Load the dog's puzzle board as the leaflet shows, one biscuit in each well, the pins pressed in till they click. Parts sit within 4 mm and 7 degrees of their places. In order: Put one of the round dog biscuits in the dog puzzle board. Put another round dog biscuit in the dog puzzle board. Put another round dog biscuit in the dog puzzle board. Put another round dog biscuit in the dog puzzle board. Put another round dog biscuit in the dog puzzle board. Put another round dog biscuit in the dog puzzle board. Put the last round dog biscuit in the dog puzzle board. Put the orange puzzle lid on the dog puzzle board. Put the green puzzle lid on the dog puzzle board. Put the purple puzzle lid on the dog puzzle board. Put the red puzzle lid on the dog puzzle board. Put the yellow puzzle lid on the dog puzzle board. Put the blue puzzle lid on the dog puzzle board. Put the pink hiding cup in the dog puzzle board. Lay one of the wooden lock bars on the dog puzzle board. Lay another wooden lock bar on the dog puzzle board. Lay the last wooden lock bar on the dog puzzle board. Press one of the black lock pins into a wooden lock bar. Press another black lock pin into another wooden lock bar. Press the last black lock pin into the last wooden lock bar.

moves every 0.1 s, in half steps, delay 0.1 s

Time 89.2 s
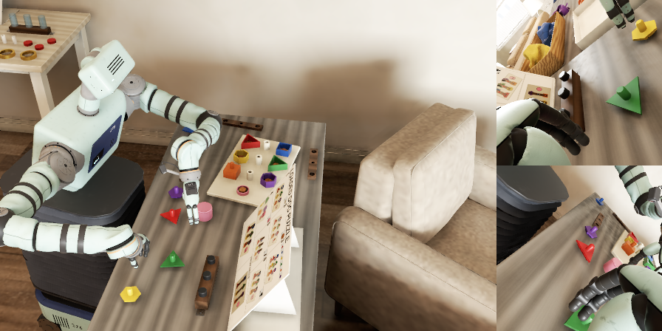C538 R422790508500600501524499597032t513517604i518561606m503562606e346736487 L455791552500600501475499597032t513483604i518438606m503438605e464767643

R476506465e483534496 L475496466
R474518462e488534496 L465502444
R473534460498502501500e488538496 L453510416498502501500
R480534472e492540495 L455520415
R488526488e495538496 L466528434
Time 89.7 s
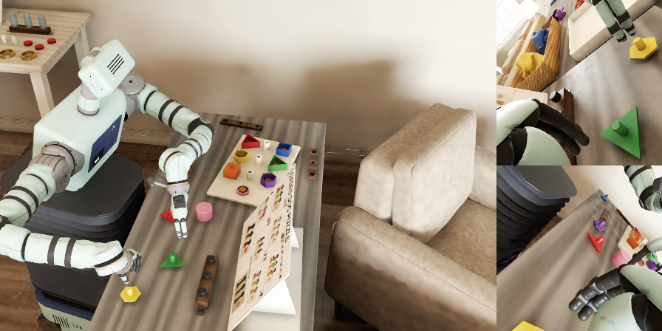C538 R416798496500600501526499597032t513517604i518561606m503562606e342744487 L445794533500600501476499597032t513483604i518438606m503438605e454765626

R496512500 L481528462
L492522486
L496512498
hold
hold
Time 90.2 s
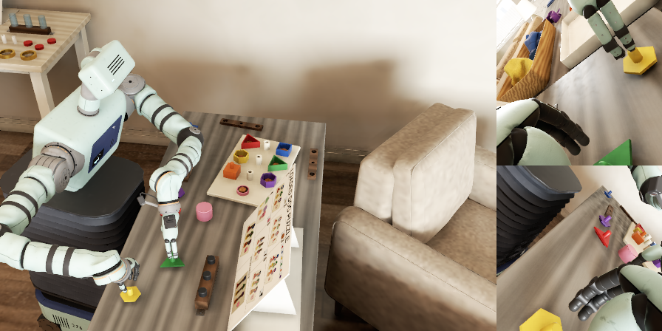C538 R416799496500600500526500597032t513517604i518561606m503562606e342746486 L442799527500600500476499597032t513483604i518438606m503438605e450768622

hold
hold
R496496505 L500496504
L501496506
R496494505
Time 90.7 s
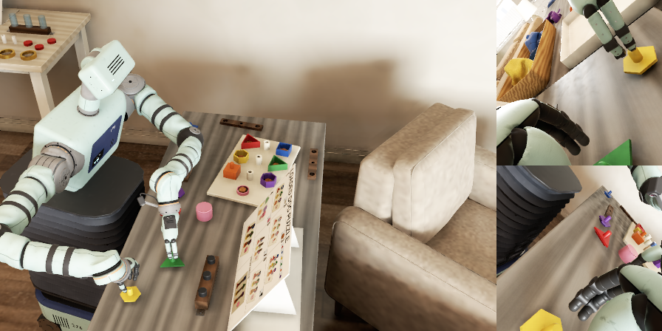C538 R416800496500600500526500597032t513517604i518561606m503562606e342746486 L443799527500600500476500597032t513483604i518438606m503438605e450768622

hold
hold
L499512503t500499500i500502500m500501500
L499526503499500498500
L498526504t500494499i500505499m500502499
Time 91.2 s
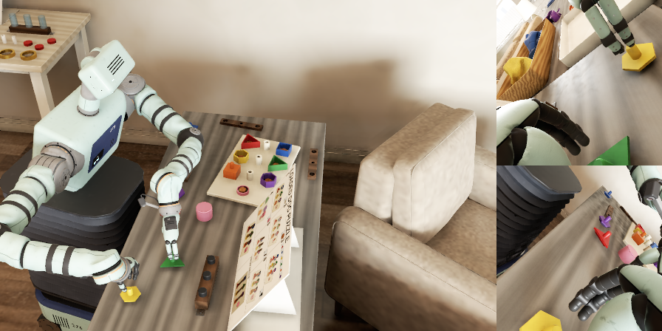C538 R416799497500600500526500597032t513517604i518561606m503562606e342746486 L443803528500600500476500597030t513482604i518440606m503439605e450770623

L498522504t500499500i500501500m500501500
L499518503t500496500i500503500m500502500
L499510503t500500501i500500501
L499504503t500498500i500502500m500501500
Lt500501500i500499500m500501500
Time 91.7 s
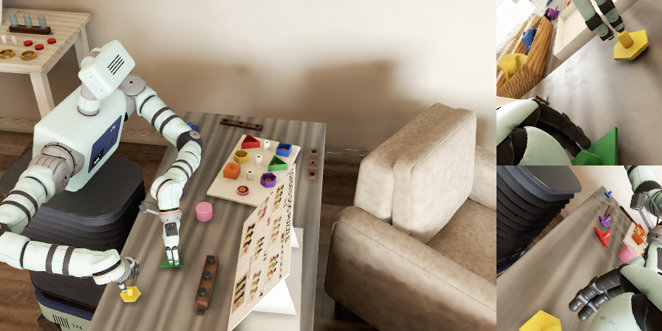C538 R416799497500600500526500597032t513517604i518561606m503562606e342746486 L443808528501600500476500597024t513479605i518443606m503441605e449772623

L498496504
Lt500501500i500499500
Lt500497500i500504500m500502500
Lt500495500i500506500m500505500
Lt500495500i500506500
Lt500496500i500506500m500505500
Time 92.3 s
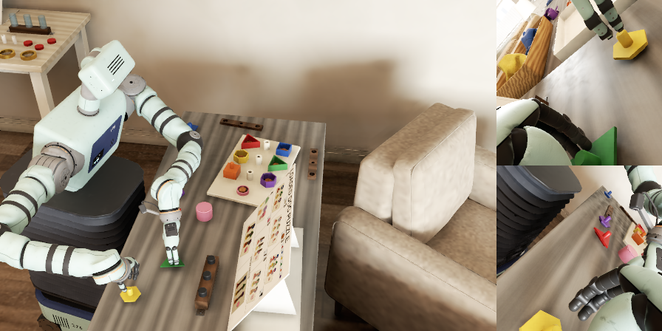C538 R416799497500600500526500597032t513517604i518561606m503562606e342746486 L443808528501600500476500597016t513475605i518447606m503446605e450772623

Lt500496500i500506500m500505500
Lt500496500i500507500m500505500
Lt499500500i500502499m500505500
Lt500501500m500505500
Lt500497499i500504499m500500499
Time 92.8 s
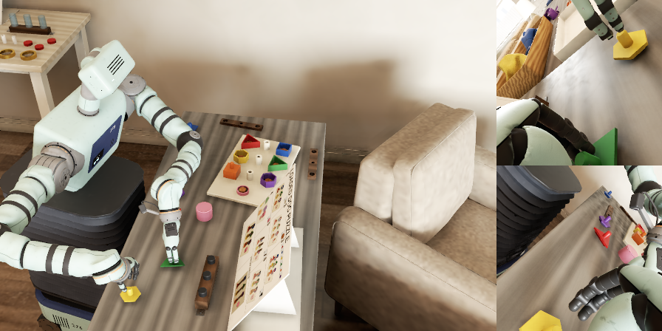C538 R416799497500600500526500597032t513517604i518561606m503562606e342746486 L443807528501600500476500597011t512476605i518451605m503452606e450772623

Lt501491498i500507499m500500499
Lt501488497i500508498m500500499
Lm500502499
L499494503
L499482503
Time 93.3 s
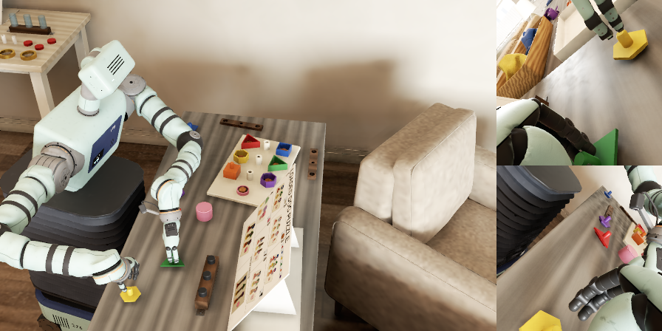C538 R416799497500600500526500597032t513517604i518561606m503562606e342746486 L443807528501600500476500597009t512473605i519453606m503451605e450772623

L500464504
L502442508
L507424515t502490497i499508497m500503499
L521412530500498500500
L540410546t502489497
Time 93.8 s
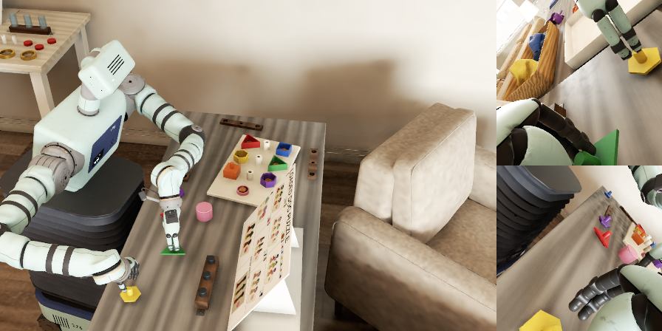C538 R416799497500600500526500597032t513517604i518561606m503562606e342746486 L447789532501600500475500597009t512473605i519453606m503451605e454764625

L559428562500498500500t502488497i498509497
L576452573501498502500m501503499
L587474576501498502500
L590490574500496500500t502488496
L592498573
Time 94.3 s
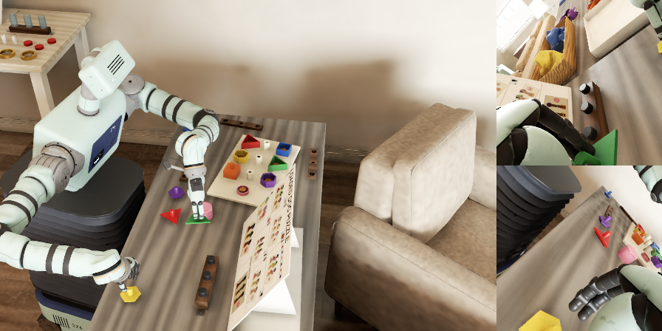C538 R416799497500600500526500597032t513517604i518561606m503562606e342746486 L469780551500600499472501596000t514467603i517458604m504452605e464761642

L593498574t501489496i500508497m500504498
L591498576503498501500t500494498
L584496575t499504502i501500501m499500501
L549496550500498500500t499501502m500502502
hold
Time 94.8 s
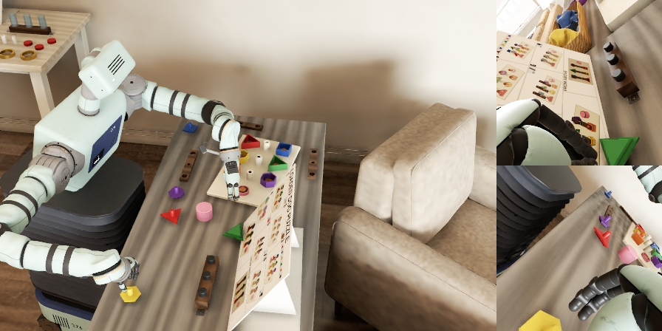C538 R416799497500600500526500597032t513517604i518561606m503562606e342746486 L488780568500600499471500596000t512468604i518457606m504455605e469763657

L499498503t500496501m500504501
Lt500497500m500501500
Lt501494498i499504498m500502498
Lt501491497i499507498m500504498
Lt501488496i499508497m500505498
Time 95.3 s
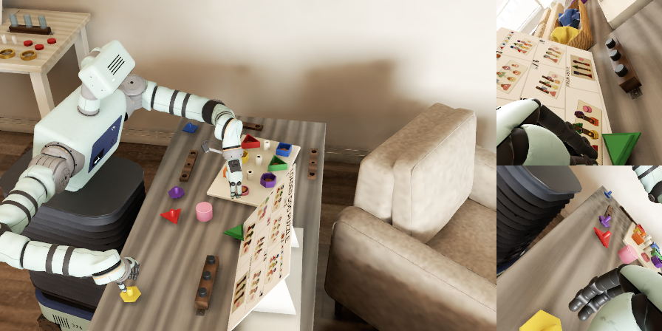C538 R416799497500600500526500597032t513517604i518561606m503562606e342746486 L488780568500600500471500596000t512465604i518458605m504458605e469763658

R499488506t500495500i500505500m500505500 L499494506498498504500t501492497i499506498m500502499
R502474508t500489500i500511500m500510500 L501492509496494509500t501503499i500495500m500492500
R514460519500502500500t500484500i500516500m500515500 L502492515494490518500t501515500i500485501m500481502
R534454536t500487500m500513500 L505488520492486529500t501519501i501483501m500485501
R554454554500504500500 L509486525488482538500t500516501i500484500m500487501
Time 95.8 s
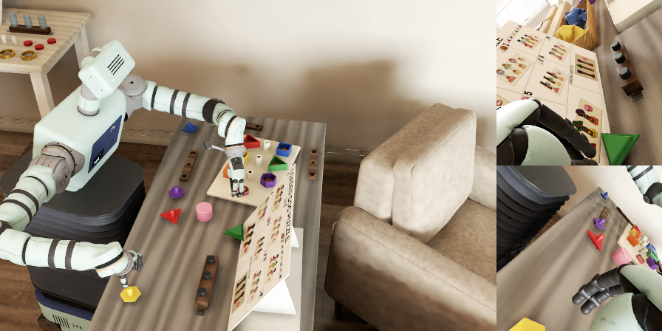C538 R420792501500600500527500596059t512504605i518576606m503576606e345745486 L489779570486599495464500593016t513474604i518447606m503445606e469763660

R573456570500504500500 L513484529485476544500m500494499
R585462577500504500500 L514484534484474547500
R590470581501506497500t500499500 L515484536485474549500
R591478583501506497500 L516484534484474550500m500499500
R591484583501506497500 L515484533484474550500
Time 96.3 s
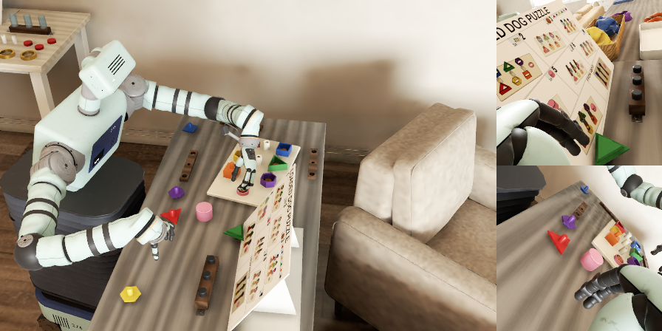C538 R446783523499600500532501595066t512500604i518578606m503579606e370757486 L492774579445578471442490581032t512483605i518438606m503439605e470766669

R592490584 L514486534485474552500
R594496583501504497500 L514486534484474550500
R594504581502506499500 L515488533484474550500
R593510579501506497500 L515488533484474550500
R594522576501506497500 L514486531484474550500
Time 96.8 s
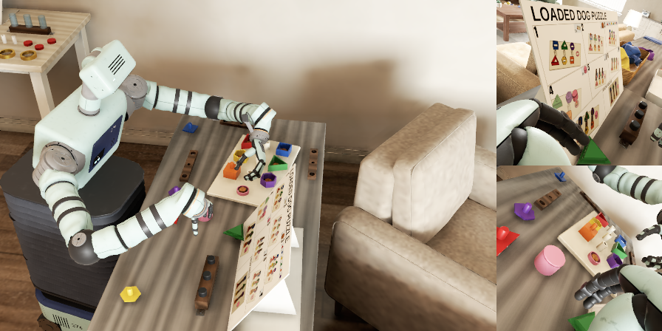C538 R470784543499600500535500594066t512500604i518578606m503579606e399761498 L496771586427544447433473569032t512483605i518438606m503438605e468772679

R592534570501506497500 L514488531485474549500
R578544558501506497500 L513488529485474549500
R559550539 L511488529484474550500
R539546521 L511486529484474550500
R519534507 L511486526484474550500
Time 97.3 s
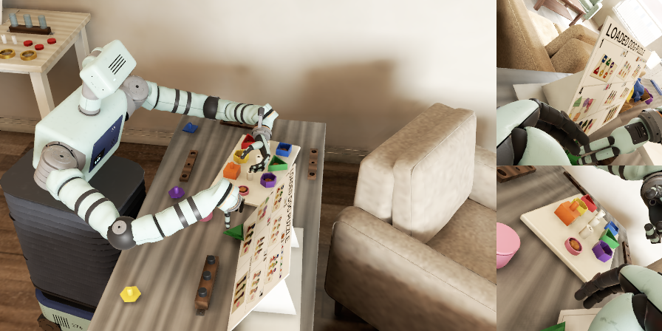C538 R489795557499600500538500593066t512500604i518578606m503579606e415767514 L500766593433500425435450558032t512483605i518438606m503438605e464778690

R506522501499502498500 L511484526484474550500
L512484523484474550500
L510484520486476546500
L506484513490480537500
L501486506492486526500
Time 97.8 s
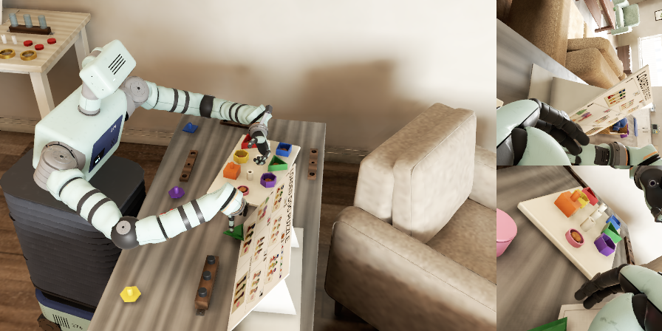C538 R491799557500600500539500592066t512500604i518578606m503579606e415768515 L505761599462464415450431552032t512483605i518438606m503438605e459782699

L499490498493492516500
L498494497496496509500
L496496498
hold
hold
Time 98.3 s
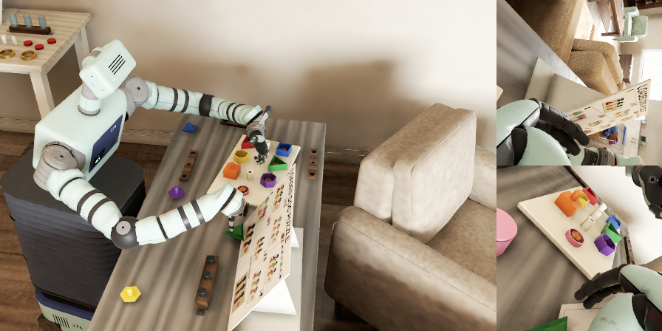C538 R491799557500600500539500592066t512500604i518578606m503579606e415768515 L505760598467459415453429552032t512483605i518438606m503438605e458782700

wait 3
R498496497 L496496498
L495496496
hold
hold
R498508501503500498500
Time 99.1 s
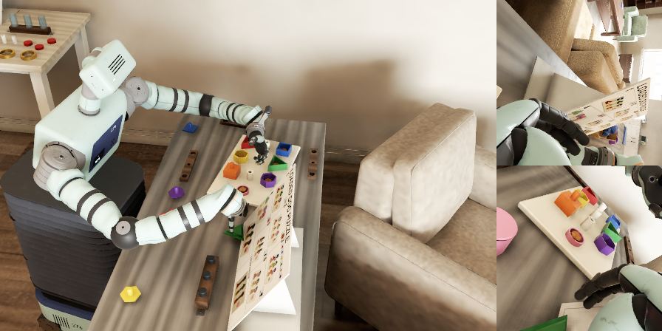C538 R491799556500600500539500592066t512500604i518578606m503579606e415768515 L505760598467459415453429552032t512483605i518438606m503438605e458782700

R497520502505502497500
R496524500
R497522499
R498516501
R497514499
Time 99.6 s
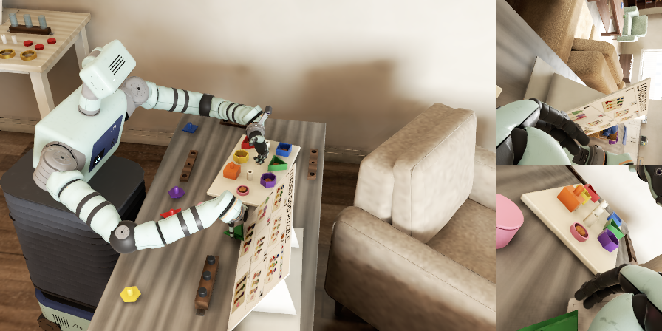C538 R491805557501600502540498592066t512500604i518578606m503579606e414772515 L505760598467459415453429552032t512483605i518438606m503438605e458782700

R497510499
R498504501
hold
R497498499
R497498499
Rm500500499
Rt500503500i500499500m500498500
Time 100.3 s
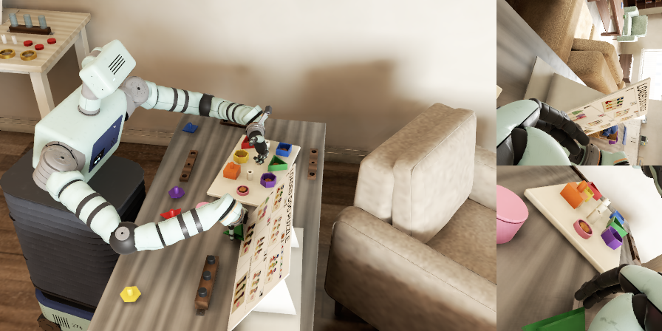C538 R491807557501600502539498592066t512500604i518578606m504579605e414774515 L505760598467459415453429552032t512483605i518438606m503438605e458782700

Rt500505500i500496500m500495500
Rt500505500m500495500
Rt500505500i500497500m500495500
Rt500500501i500496500m500501500
Rt500499500
Ri500496500
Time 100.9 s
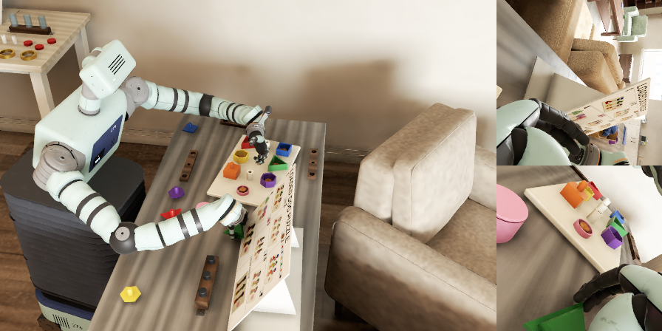C538 R491807557501600502539498592057t513504605i518572606m504575605e414774515 L505760598467459415453429552032t512483605i518438606m503438605e458782700

Rt500498500i500496500
Rt500498500i500496500
Ri500496500
Ri500495500
Rt500499500i500495500
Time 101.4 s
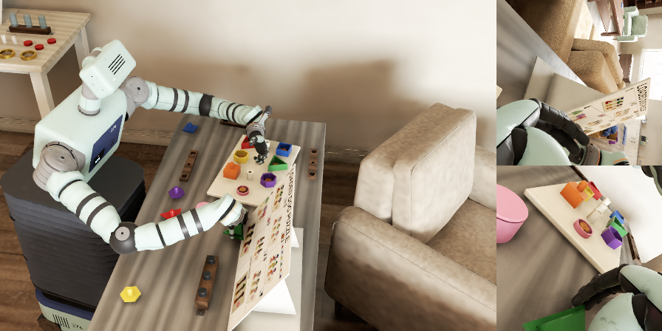C538 R491807557501600502539498592057t512502605i518567606m504576605e414774515 L505760598467459415453429552032t512483605i518438606m503438605e458782700

Ri500495500
Ri500494500
Ri500494500
Rt500499500i500494500
Ri500493500
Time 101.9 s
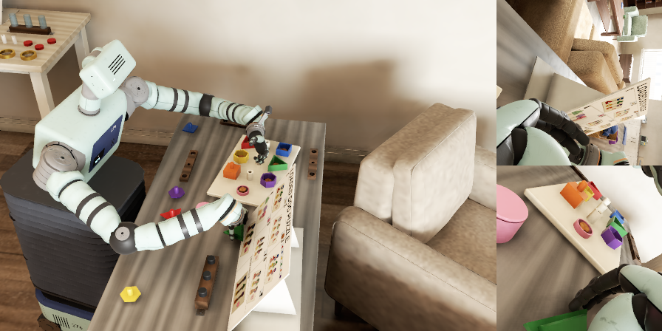C538 R491807557501600502539498592053t512501605i518558606m504576605e414774515 L505760598467459415453429552032t512483605i518438606m503438605e458782700

Ri500493500
Ri500493500
Ri500493500
Ri500493499
Ri500496499
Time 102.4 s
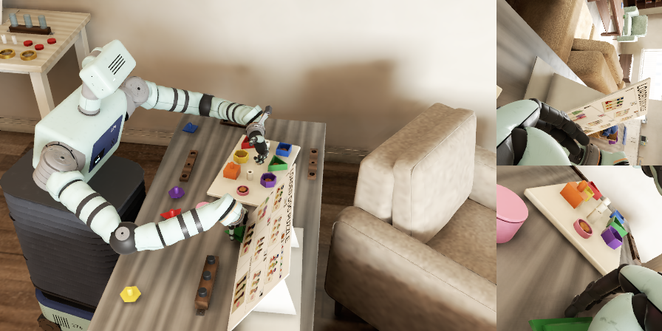C538 R491807557501600502539498592051t512500605i518550606m504576605e414774515 L505760598467459415453429552032t512483605i518438606m503438605e458782700

Rt501506501i499497499m500498500
Rt501511501i499496498m500497500
Rt501513501i499494498m500496500
R496492500i500493497
R496486500i500492497
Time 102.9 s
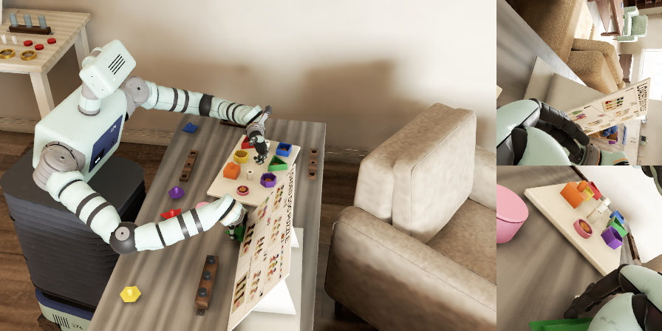C538 R490806557501600502540498592044t512504605i518549606m504572605e413773515 L505760598467459415453429552032t512483605i518438606m503438605e458782700

R494482501t501509500i499491497m500498500
R491478501
R489478502t500507499i499494498m500498499
R489480502t500507499i500494499m500496499
R493486500t500509498i500493499m500493499
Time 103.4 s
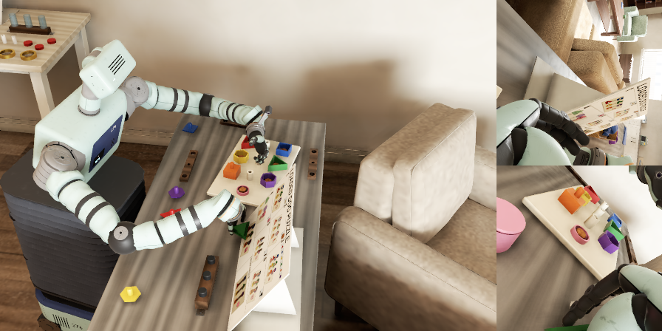C538 R489802557501600502539498592031t513512605i517541603m504570605e413771513 L505760598467459415453429552032t512483605i518438606m503438605e458782700

Rt500508499i500493499m500493500
Rt500508499i499493498m500494500
Rt499507499m500495500
R497498502t500508499m500495500
R494504501500498500500
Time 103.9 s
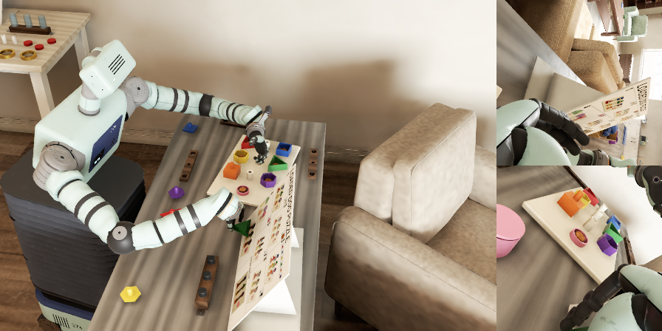C538 R488801557501600502540498592019t512517604i517537603m504560604e413771513 L505760598467459415453429552032t512483605i518438606m503438605e458782700

R491508501500496500500t500509498m500497500
R488512500500494500500t500509498m500497500
R488514500500492500500
R489512502
R487510501500498500500
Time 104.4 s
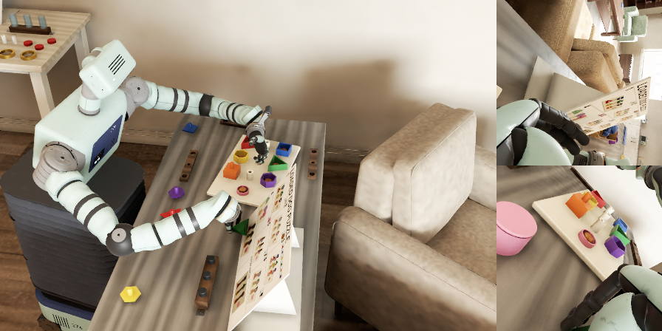C538 R486805557501600502535498594015t511519604i517537604m504556604e411774513 L505760598467459415453429552032t512483605i518438606m503438605e458782700

R482506502
R480500503
R478498502m500499500
R475498501t501504500
R476496503t502504500i500501501
